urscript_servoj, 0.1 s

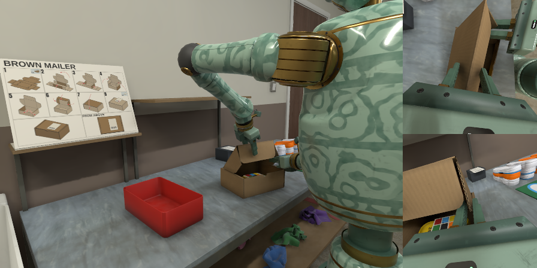R joints 20 25 -68 103 -35 -77 113, 464 -91 118, 98 1 -19, 1 -100 -1, 14. L joints 105 25 -127 107 81 -35 10, 468 36 180, 24 -42 -88, -97 -4 -25, 47. Torso joints 388. Base. Camera -324 652 422, 89 -43 -17, -44 -90 -2
servoj([0.3447, 0.4436, -1.1917, 1.8059, -0.6125, -1.3510, 1.9648]) # right
rq_move(223) # right
servoj([1.8331, 0.4350, -2.2151, 1.8624, 1.4063, -0.6079, 0.1825]) # left
rq_move(145) # left
set_torso([0.388])
set_base([0.000, 0.000, 0.0000])

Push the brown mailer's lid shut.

servoj([0.2959, 0.4629, -1.2011, 1.8638, -0.6355, -1.3887, 1.9679]) # right
servoj([1.8247, 0.4471, -2.2105, 1.8804, 1.3516, -0.6182, 0.2235]) # left
rq_move(147) # left
set_torso([0.386])
set_base([0.000, 0.000, -0.0002])
